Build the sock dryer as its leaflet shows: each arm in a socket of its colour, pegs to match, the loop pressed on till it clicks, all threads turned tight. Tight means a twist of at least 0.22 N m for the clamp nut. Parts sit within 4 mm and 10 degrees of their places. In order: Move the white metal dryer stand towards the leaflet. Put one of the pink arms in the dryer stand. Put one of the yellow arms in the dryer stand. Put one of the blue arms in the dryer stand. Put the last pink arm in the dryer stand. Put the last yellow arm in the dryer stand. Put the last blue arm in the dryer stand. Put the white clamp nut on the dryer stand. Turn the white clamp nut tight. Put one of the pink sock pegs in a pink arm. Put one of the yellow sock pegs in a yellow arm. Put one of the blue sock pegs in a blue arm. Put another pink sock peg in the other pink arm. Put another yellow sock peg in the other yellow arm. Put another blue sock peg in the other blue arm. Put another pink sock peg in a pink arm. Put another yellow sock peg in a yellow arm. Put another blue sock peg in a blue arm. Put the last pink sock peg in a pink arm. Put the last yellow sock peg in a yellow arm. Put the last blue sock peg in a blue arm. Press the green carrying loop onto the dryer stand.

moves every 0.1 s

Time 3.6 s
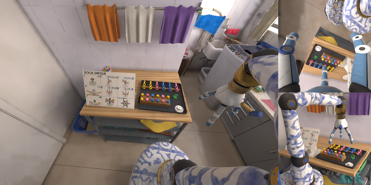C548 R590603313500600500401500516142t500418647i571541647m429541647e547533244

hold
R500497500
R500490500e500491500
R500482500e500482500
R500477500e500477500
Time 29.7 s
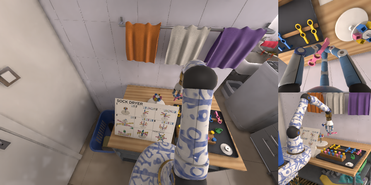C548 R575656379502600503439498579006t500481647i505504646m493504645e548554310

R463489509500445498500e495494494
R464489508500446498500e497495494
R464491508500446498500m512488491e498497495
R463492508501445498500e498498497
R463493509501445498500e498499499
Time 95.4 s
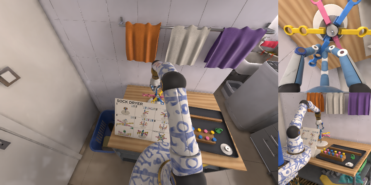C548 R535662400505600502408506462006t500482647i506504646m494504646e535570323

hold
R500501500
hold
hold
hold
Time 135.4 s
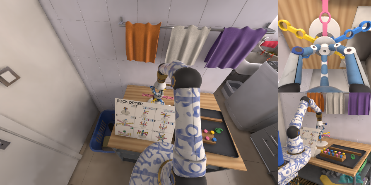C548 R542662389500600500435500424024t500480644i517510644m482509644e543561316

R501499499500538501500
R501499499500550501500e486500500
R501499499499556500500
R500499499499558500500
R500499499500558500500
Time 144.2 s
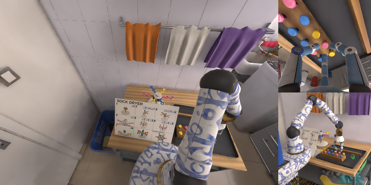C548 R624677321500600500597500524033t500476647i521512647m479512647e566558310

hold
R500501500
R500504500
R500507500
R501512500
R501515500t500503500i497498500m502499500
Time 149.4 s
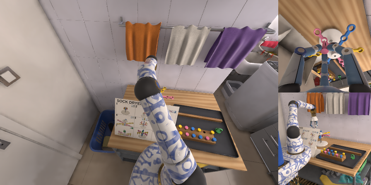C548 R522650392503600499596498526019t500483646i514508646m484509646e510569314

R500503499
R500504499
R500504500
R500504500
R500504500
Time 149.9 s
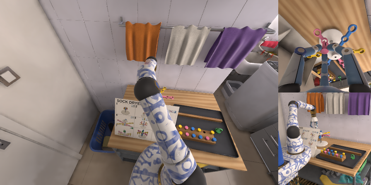C548 R522652392503600499596498526019t500483646i514508646m484509646e510570314

R500503500
hold
hold
hold
R501506499
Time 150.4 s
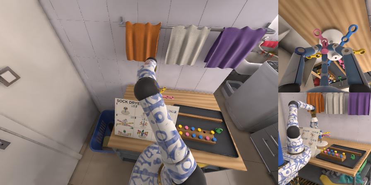C548 R522653392503600499596498526019t500483646i514508646m484509646e510570314

R501513500
R500520500501500500500
R500523500
R500519500
R500512500t500507497i491494496m509493495
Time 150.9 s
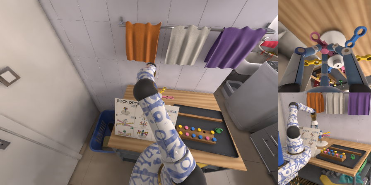C548 R523663392503600499596498526019t500483646i515508646m484509646e509573316

R500506500t500503499i497498499m503498499
Rt500499500i500501500m499500500e497502500
Rt500498500i501500500m499500500
Rt500497500i501501499m498501500
Rt500496500i502501499m498501500
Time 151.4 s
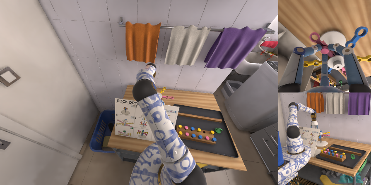C548 R523664392503600500596498527022t500481645i517510646m483510646e508574316

Rt500495501i503502499m496502500
Rt500494501m495502500
Ri502501500
Rt500494502m499501500
Rt500494502m501500500
hold
Rt500495502
Rt500495502
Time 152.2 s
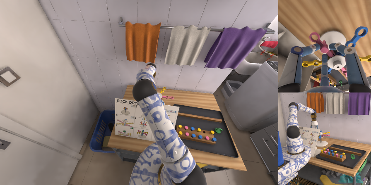C548 R523664392502600500596498527030t500477645i519511646m480512646e508574316

hold
Rt500496502
hold
Rt500496502
R500497499
R500488499
R509478493500500500500t500499501i501500500
R525470484t500502500i501501501m499500501
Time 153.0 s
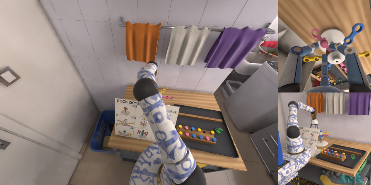C549 R525657390502600500596498527033t500473647i520511646m480511646e509571314

R541472474500499500500t500503499i501501501
R550483467m499501501e516471482
R556493463499499500500i501500500e518475485
R557500462499498501500e520479488
R557504462
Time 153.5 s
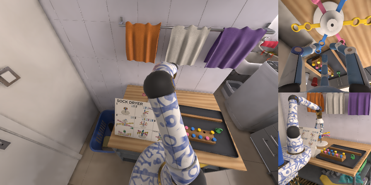C548 R552651373501600500596499529033t500476647i521512647m479512647e518556306

R557507462
R557508463499499499500
R557510463500498499500
R556511463500498500500
R556512463
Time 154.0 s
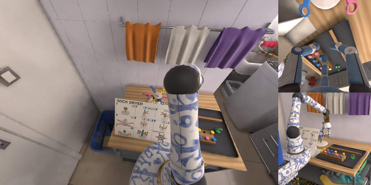C548 R582656353500600500595500532033t500476647i521512647m479512647e532550304

R555513464499499500500e528501506
R555515464e529504508
R555516464500498499500e533506508
R555516464
R554517464500499499500
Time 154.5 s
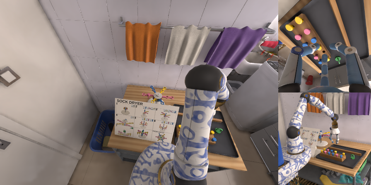C548 R611665334500600500594500534033t500476647i521512647m479512647e550552307

R554519464500499500500
R551520467500499500500
R544519472
R531516479500499499500
R519514487
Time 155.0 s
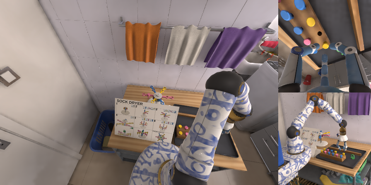C548 R633675319499600499593501536033t500476647i521512647m479512647e571559309

R509511494
R503506499
R500502500
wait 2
R500500500
hold
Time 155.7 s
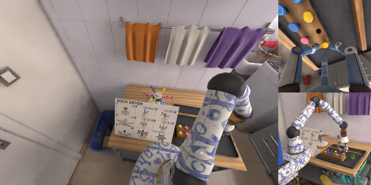C548 R635677319500600500593500536033t500476647i521512647m479512647e574561310

R500502500
R500506500
R500510500
R500514501
R500514501t500505500i495498500m504497500
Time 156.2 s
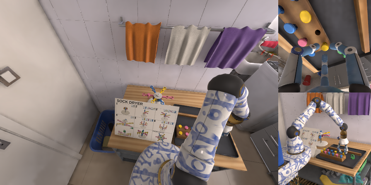C548 R635682319500600499593500536033t500476646i521512647m479512647e576563311

R500511500
R500506500t500505500i495498500m505497500
Rt500505500i495497500m505497500
R500500500t500502499i498498499m503499499
Rt500505497i493496496m507496496e498501502
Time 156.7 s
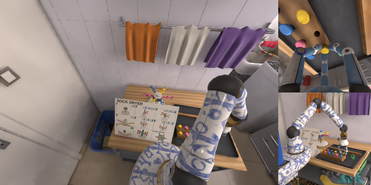C548 R635684319500600499593500536021t500482647i516509647m484509647e577565312

R500498500t500509496i488493493m512493493
R500494500t500510496i487493493m513492493
R500487500m512493494
R500479500t500509496
R500472500
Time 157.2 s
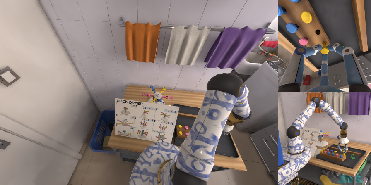C548 R635678319500600500593500536019t500483646i515509646m485508646e574562311

R500469499
R500474499
R500482500
R500490500500500500500
R500496500
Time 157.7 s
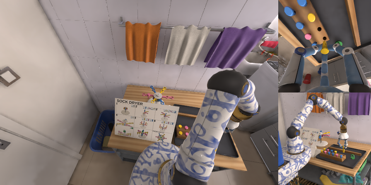C548 R635667319500600500593500536019t500483646i515509646m485508646e570556307

hold
hold
hold
R494497507
R487494515
R476491526500499500500
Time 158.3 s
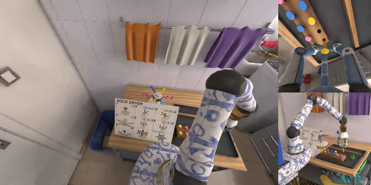C548 R632666322500600500593500536019t500483646i515509646m485508646e568556307

R466487536e470495505
R457485541e464494505
R452484541e463493501
R451484539500499501500e465494498
R449485537
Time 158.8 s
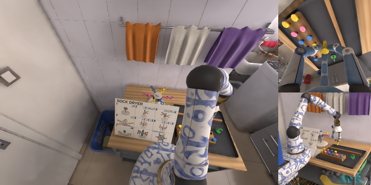C548 R610659342500600500593500537019t500483646i515509646m485508646e550552308

R447485536500499500500
R446485534500499500500
R444485531
R444486529500499501500
R442486527e472500495
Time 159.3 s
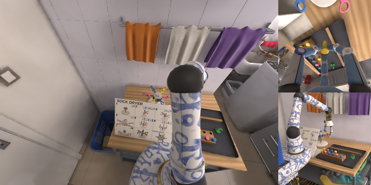C548 R581651359501600500592499538019t500483646i515509646m485508646e534550304

R441488525
R440489523500499501500
R439490520
R438492517499499500500
R438496514
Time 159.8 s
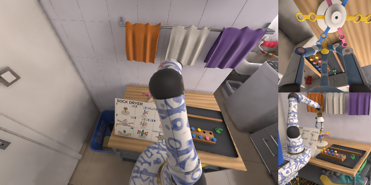C548 R549645371501600499592500539019t500483646i515509646m485508646e520552301

R446501511500499501500e477508497
R457506507
R473510503
R487512501
R497509500
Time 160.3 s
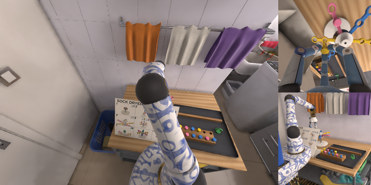C548 R530649374500600499592500540019t500483646i515509646m485508646e512555301

R500505500
hold
hold
hold
R501501500
R501503500
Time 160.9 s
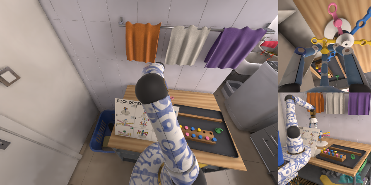C548 R530650374500600499592500540019t500483646i515509646m485508646e512556301

R501504500
R501503500
R500504500
R500505500m512494494
hold
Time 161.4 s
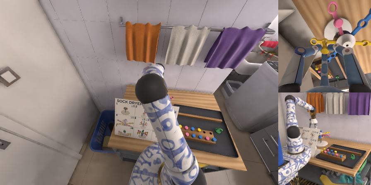C548 R530653374500600499592500540019t500483646i515509646m485508646e512556302

hold
hold
R500506500500500499500
R500513500
R500520500
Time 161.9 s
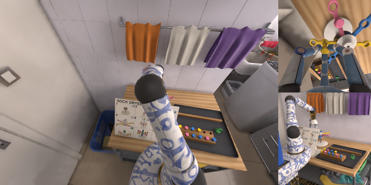C548 R530655374501600499592500540019t500483646i515509646m485509646e511557303

R501523500
R500520499
R500513500t500507497i491495496m509496496
R500506500t500502499i497498499m503498499
Rt500499500i501500500m499500500
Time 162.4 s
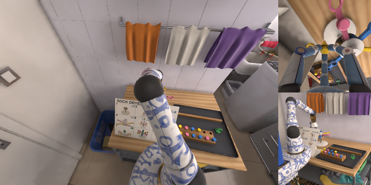C548 R530663374501600500591499540019t500483646i515509646m484509646e510560306

Rt500498500i501501500m499500500
Rt500498500i502501500m499501499
Rt500497500i503502500m499501499
Rt500495501i505503501m497502500
Rt500494501i505503501
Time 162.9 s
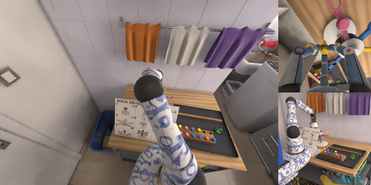C548 R530664374501600500592500540024t500481645i517510645m482510646e510560306

Rt500494502i506503502
Rt500494502
Ri505503502
Rt500495502
Rt500499500i505502502
Rt500502500
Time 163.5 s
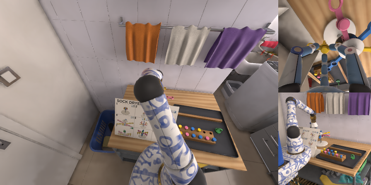C548 R530664374501600500592499540030t500476647i519512645m480511646e510560306

Rt500503499i506502503
R500500499
R503494499
R509488498i506502503
R529487493499501500500i501500500
R549491487t500499500i497499499
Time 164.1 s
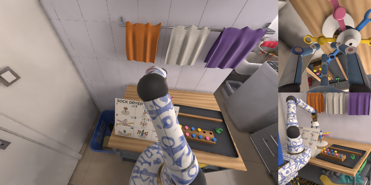C548 R538659372501600499592500540033t500477646i524513648m480511646e513558305

R561495482500501500500m499501500e524489501
R564498477500501500500e525491501
R563500474
R562502472500501500500
R560503469t500499501
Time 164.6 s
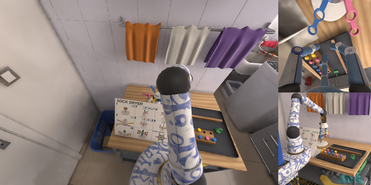C548 R571659359500600499592500538033t500476646i521512647m479512646e528552305

R559504467500501499500
R558505464
R557506463500501499500e528498502
R555506460e529500503
R553507458500502500500
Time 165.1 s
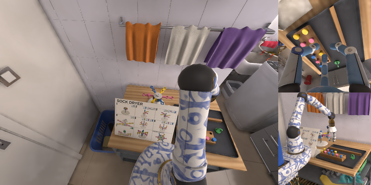C548 R601662339500600499593500537033t500475647i521512647m479512646e544550306

R552509456
R550511454
R547513453499501499500
R544514453
R537517457500501499500
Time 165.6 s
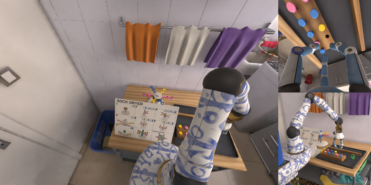C548 R626669315500600499594501535033t500475647i521512647m479512646e564552305

R529519464
R517519476
R508516489
R502510497
R500505499
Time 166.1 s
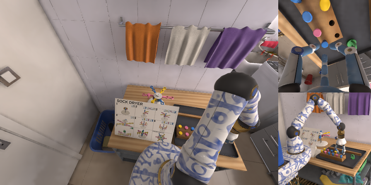C548 R633677306500600499594500534033t500475647i521512647m479512646e575557305

hold
hold
hold
R500503501
R500508501
R500513501
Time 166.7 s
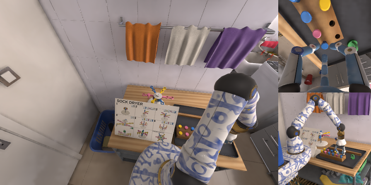C548 R633680307500600499594500535033t500475647i521512647m479512646e576558305

R500515501t500504500i497498500m502499500
R500512501t500506500i495497500m504498500e505508505
R500507500t500506500e502506504
R500503500t500506500i495497500m504498500
Ri496497500m504498500
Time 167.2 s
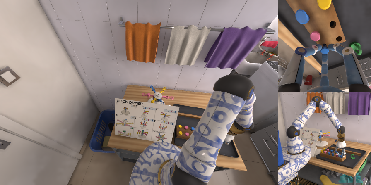C548 R633684307500600499594500535022t500482647i516509647m483510647e578561307

Rt500501499i499499499m504498500
R500499500t500504498i495497497m505497498
R500496500t500509496i489494494m509495495
R500491500t500511495i487493493m511494493
R500483500
